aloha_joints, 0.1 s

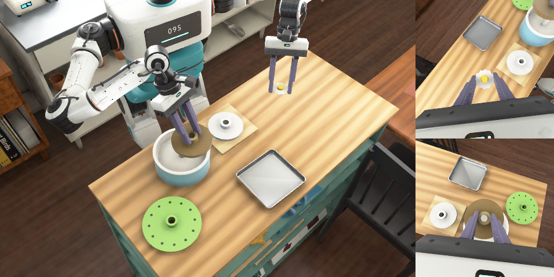R joints 87 38 -60 116 79 -102 52, 473 -119 166, 38 15 -91, 36 -93 0, 36. L joints 102 68 -80 122 97 -82 20, 445 229 156, 34 -25 -91, -59 -81 -1, 50. Torso joints 316. Base. Camera 1092 -429 1078, -51 30 -80, 50 86 0
[1.785, 1.183, -1.388, 2.121, 1.694, -1.439, 0.341, 0.39, 1.514, 0.661, -1.049, 2.019, 1.387, -1.776, 0.899, 0.28, 0.316, 0.000, 0.000, 0.000]

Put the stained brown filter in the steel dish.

[1.784, 1.184, -1.385, 2.120, 1.697, -1.440, 0.340, 0.31, 1.541, 0.526, -1.110, 1.869, 1.313, -1.752, 0.905, 0.00, 0.316, 0.000, 0.000, 0.000]
